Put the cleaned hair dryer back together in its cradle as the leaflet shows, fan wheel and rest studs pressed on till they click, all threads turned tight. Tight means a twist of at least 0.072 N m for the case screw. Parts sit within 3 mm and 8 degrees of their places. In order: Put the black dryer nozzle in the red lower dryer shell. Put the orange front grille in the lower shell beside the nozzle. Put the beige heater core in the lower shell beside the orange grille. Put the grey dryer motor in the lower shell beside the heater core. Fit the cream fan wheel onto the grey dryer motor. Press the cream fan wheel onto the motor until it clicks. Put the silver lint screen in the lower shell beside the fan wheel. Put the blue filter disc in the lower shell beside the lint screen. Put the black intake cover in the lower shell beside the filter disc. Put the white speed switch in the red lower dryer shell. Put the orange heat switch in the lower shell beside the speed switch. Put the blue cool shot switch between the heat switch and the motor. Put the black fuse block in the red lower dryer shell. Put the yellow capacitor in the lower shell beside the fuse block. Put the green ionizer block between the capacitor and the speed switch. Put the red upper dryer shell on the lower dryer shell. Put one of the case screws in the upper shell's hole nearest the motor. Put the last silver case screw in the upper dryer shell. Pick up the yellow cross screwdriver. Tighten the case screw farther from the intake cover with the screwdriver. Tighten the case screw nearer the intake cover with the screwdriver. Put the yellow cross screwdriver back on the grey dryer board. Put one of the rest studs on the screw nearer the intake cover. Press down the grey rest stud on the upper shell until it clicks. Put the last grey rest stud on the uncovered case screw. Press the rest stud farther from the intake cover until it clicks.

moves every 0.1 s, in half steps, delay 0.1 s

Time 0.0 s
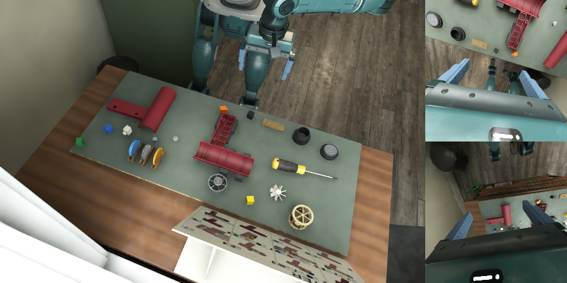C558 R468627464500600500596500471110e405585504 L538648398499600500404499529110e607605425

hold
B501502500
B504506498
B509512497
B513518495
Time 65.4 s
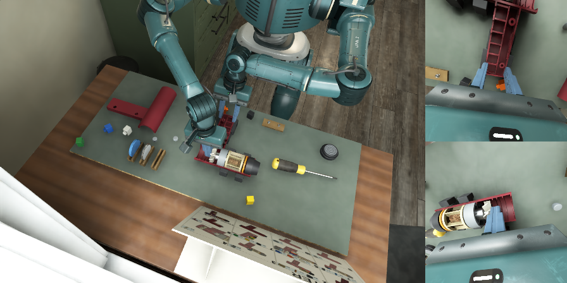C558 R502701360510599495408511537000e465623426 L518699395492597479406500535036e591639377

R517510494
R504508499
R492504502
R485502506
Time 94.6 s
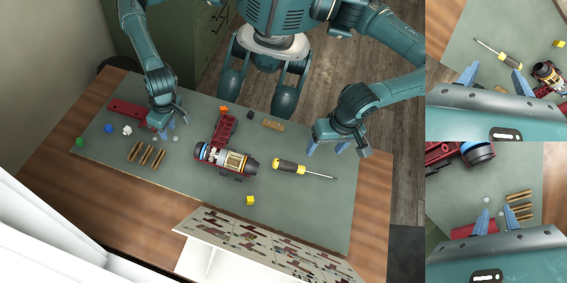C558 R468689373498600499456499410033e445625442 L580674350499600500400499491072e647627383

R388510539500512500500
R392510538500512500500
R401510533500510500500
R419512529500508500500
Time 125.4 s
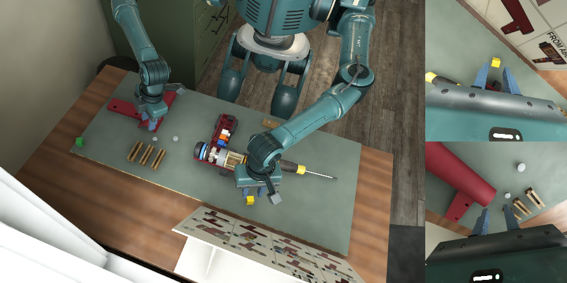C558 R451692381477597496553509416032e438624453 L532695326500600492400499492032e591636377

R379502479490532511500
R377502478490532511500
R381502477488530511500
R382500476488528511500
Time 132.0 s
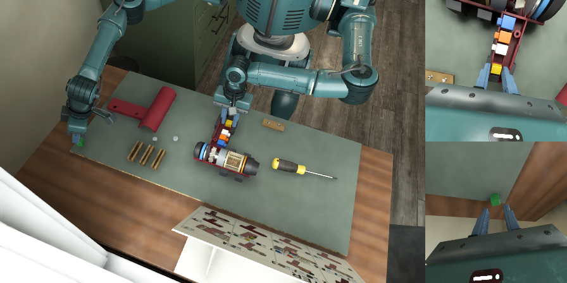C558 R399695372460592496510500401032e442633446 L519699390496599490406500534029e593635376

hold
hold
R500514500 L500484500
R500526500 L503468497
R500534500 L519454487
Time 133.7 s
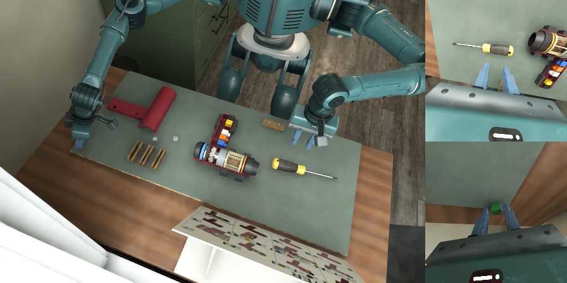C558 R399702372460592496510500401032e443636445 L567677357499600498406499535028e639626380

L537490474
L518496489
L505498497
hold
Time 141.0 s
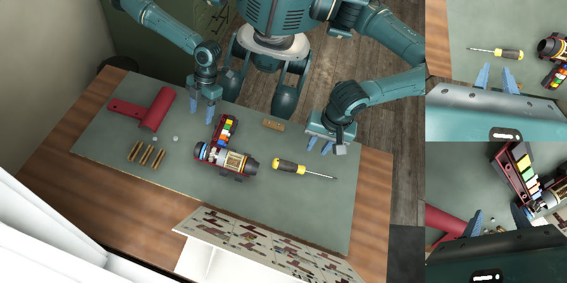C558 R492692390491596474565486426060e441624448 L575674351500600500406500535028e644626382

R386504529513568480500e457506581
R386502529514568484500
R385502527513570486500
R390502528514568488500
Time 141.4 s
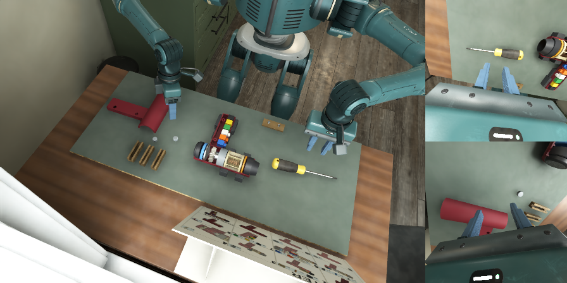C558 R468693397495599487519488403060e432626465 L575674351500600500406500535028e644626382

R395502527514564490500
R409502523513556493500
R426506519511544495500
R453516510508528498500
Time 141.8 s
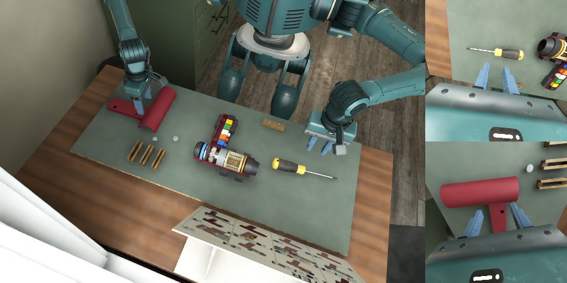C558 R447693402499600497474497403060e429628475 L575674351500600500406500535028e644626382

R480526503504512499500
R496520501
hold
R500500500
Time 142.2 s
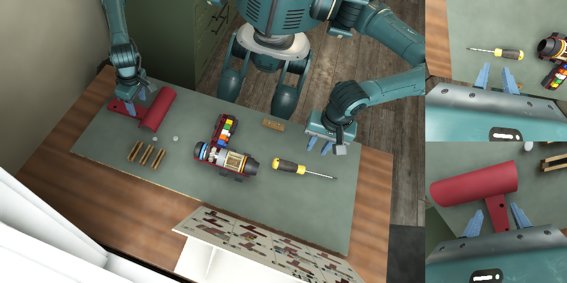C558 R443697403499600500466500406060e428630476 L575674351500600500406500535028e644626382

hold
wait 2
R500516500498500500500
R500534500e501506496
R500544500e501506496
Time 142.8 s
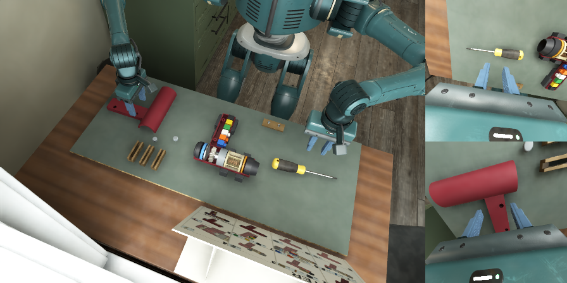C558 R443698403499600500466499406060e428630476 L575674351500600500406500535028e644626382

R500536500
R500524500
hold
hold
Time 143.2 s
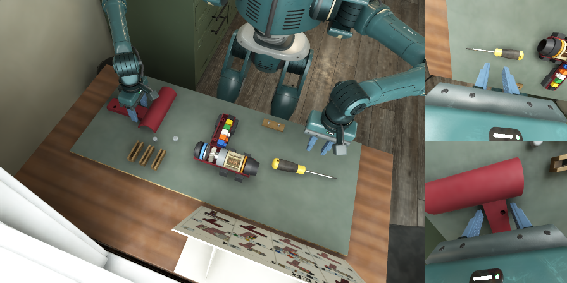C558 R443706403499600499466499406060e429632475 L575674351500600500406500535028e644626382

hold
R500500502500500500481
hold
R500500500
hold
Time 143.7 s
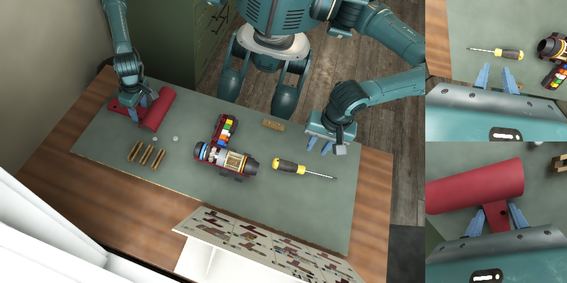C558 R443706403499600499466499406050e429632475 L575674351500600500406500535028e644626382

R500500500500500500493
hold
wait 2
R500482500
R503466497500504500500
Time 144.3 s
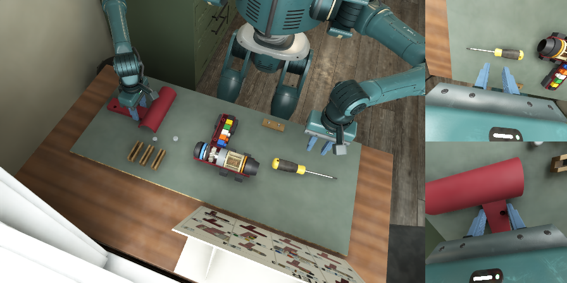C558 R443706403499600500466499406045e429632475 L575674351500600500406500535028e644626382

R522456488500520500500
R542454479500540500500
R566458467500560500500
R580464459500574500500
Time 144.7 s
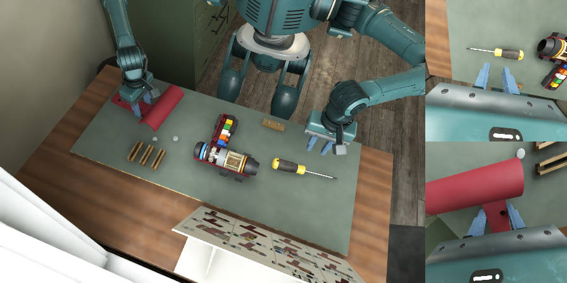C558 R449697400499600499448499415045e429629473 L575674351500600500406500535028e644626382

R588468455500580500500e526478433
R586468455500582498500e530478432
R586466455500582498500e533480436
R586468455500582498500e539480434
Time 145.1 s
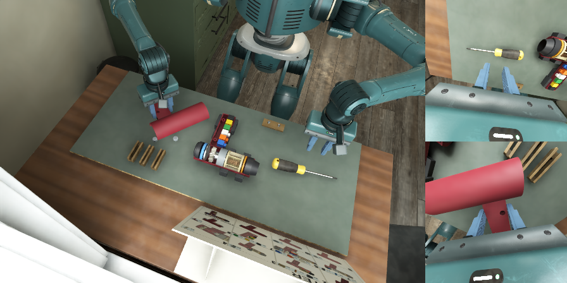C558 R467690390499600499409499458045e434625460 L575674351500600500406500535028e644626382

R588468455500582500500
R584470458500580500500
R575484462500570500500
R560502470500558498500
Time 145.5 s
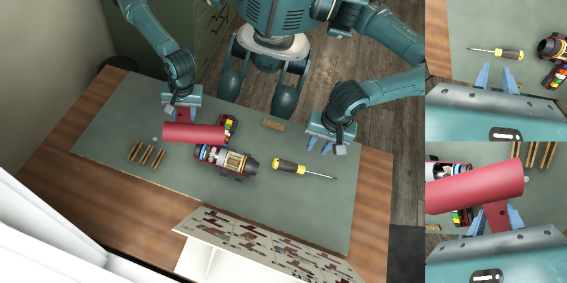C558 R485683381499600500401499515045e443621446 L575674351500600500406500535028e644626382

R533522483498534499500
R511532493
R500524500500502500500
hold
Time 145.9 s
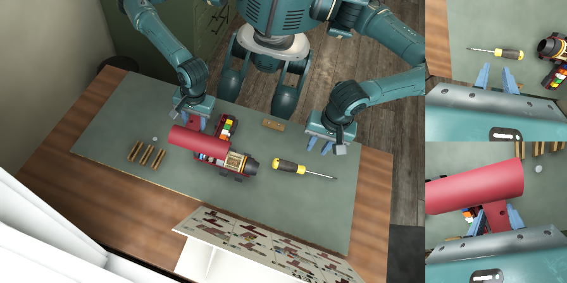C558 R491687378499600499406499535045e448622440 L575674351500600500406500535028e644626382

R500500500
hold
hold
R512500497500500502500
R525498492501500504500
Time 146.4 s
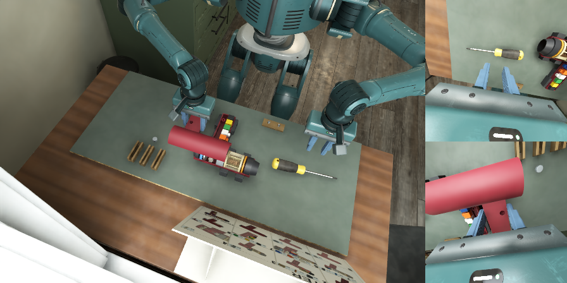C558 R491688378499600499406499535045e448623440 L575674351500600500406500535028e644626382

R542496485501498506500
R553496480501500506500
R561496478502500508500
R561498480504500507500
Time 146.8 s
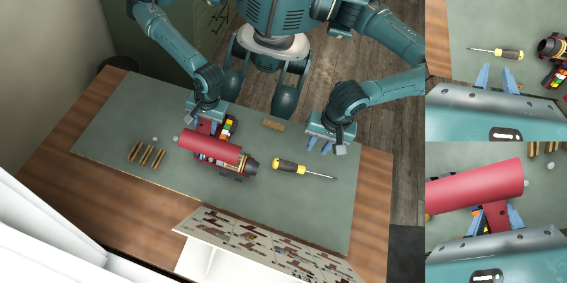C558 R500688375495600500406495535045e455622434 L575674351500600500406500535028e644626382

R551504483501500506500
R538514488501500504500
R519524493
R506528499
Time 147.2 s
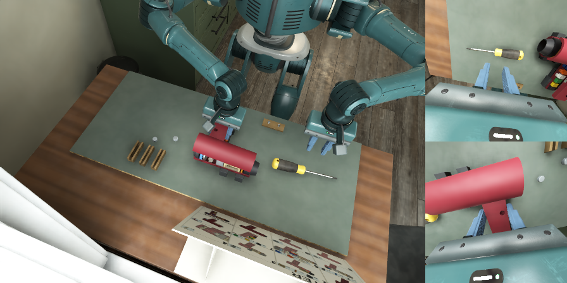C558 R510690371490600502407490534045e465622426 L575674351500600500406500535028e644626382

R500528500
R500526500
R498516500
R496506501
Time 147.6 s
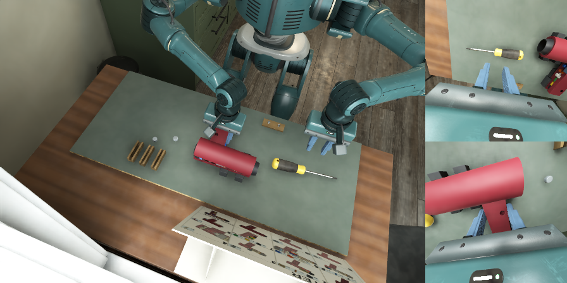C558 R510695371491600502407491534045e466625425 L575674351500600500406500535028e644626382

R496506501499500496500
R498510500498500490500
R498512500498500490500
R500510500496500493500
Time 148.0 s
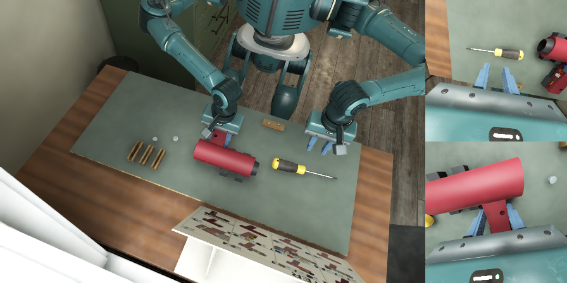C558 R510697371495600501406495534045e464627426 L575674351500600500406500535028e644626382

hold
hold
hold
hold
R500500500500500500515
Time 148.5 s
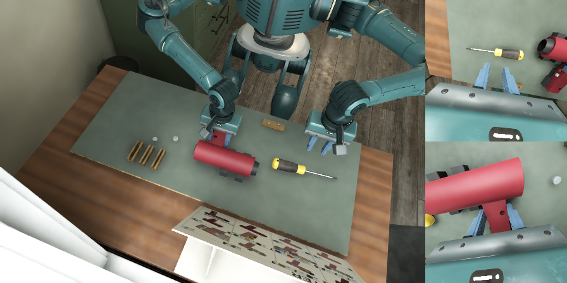C558 R510698371498600499406498534045e462628427 L575674351500600500406500535028e644626382

hold
hold
hold
hold
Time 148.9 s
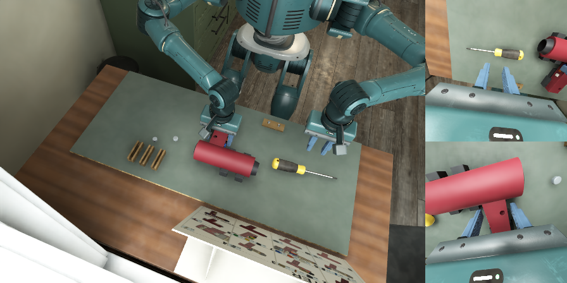C558 R510698371498600499406498534060e462628427 L575674351500600500406500535028e644626382

hold
R500486500e499488502
R502472501e500478502
R519462512500508500500
R541464523500520500463
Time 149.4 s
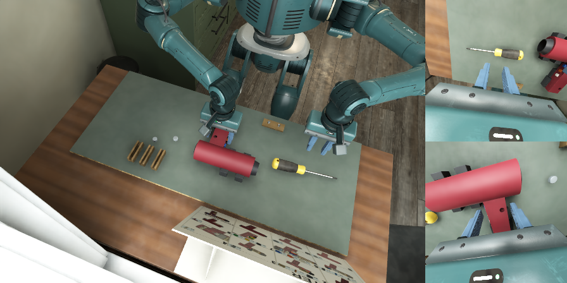C558 R510694372498600499406498535060e462626428 L575674351500600500406500535028e644626382

R567480537500532500500
R587500548500542500500
R598512553500546498500
R601514555500548498500
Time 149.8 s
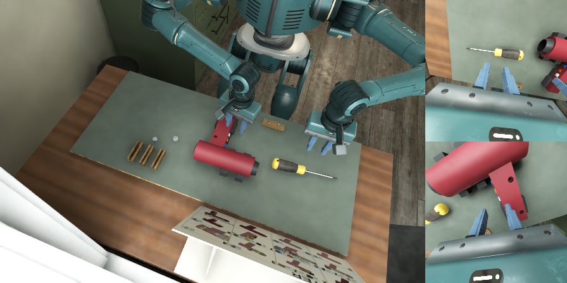C558 R525691380498600499418499557035e466622426 L575674351500600500406500535028e644626382

R601512555500548498500
R598512551500548500500
R584512545500542500500
R570516538501534498500
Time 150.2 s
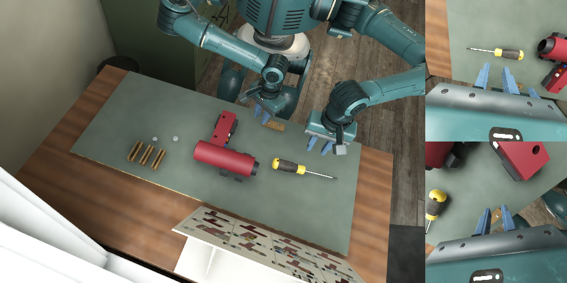C558 R546694391498600499442500581023e478621420 L575674351500600500406500535028e644626382

R541524523501520498500
R517528508
R502520501500502500500
hold
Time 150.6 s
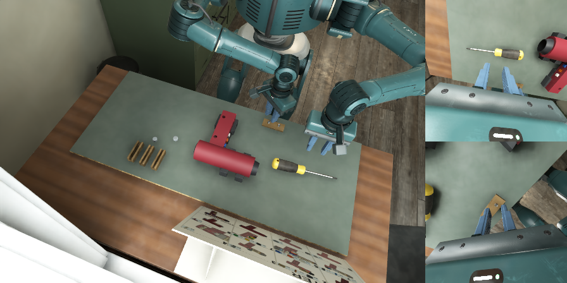C558 R554699395499600499452500588023e485623418 L575674351500600500406500535028e644626382

hold
hold
hold
R500512500
R500526500500502500500
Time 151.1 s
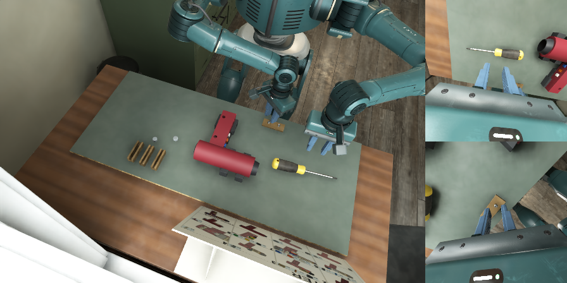C558 R554699395499600499453500588023e485624418 L575674351500600500406500535028e644626382

R500532502
R500528502
R500518500
hold
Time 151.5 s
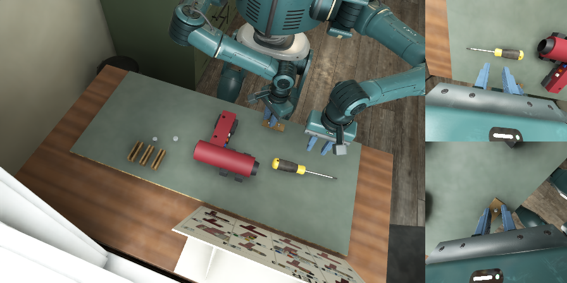C558 R554705395499600499453500588023e486627417 L575674351500600500406500535028e644626382

hold
hold
R500500500500500500484
hold
hold
